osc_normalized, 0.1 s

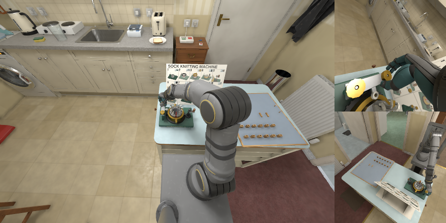R 495 199 123, 0 -1 -100, 83 56 0, 32, tips 12 17 105, 20 61 106, 5 62 106. Base. Camera 13 161 699, 58 1 -81, 2 -100 0

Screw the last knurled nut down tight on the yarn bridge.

[0.000, 0.000, 0.000, 0.000, 0.000, 0.000, 0.55, 0.000, 0.037, 0.000, 0.000, -0.013, 0.000, 0.000, -0.006, 0.000, 0.000, 0.000, 0.000]
